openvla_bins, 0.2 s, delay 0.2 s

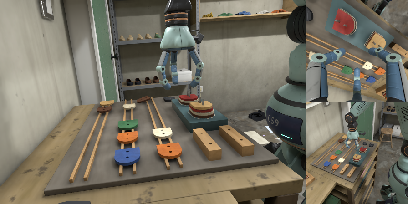R 73 -56 556, 7 96 28, 11 27 -96, 66, tips 0 -41 147, 36 20 147, -35 21 146. Base. Camera 229, -7 -96 -28

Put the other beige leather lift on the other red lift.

99 124 150 128 126 128 119 128 128 128 128 128 128 128 128 128 128 128 128
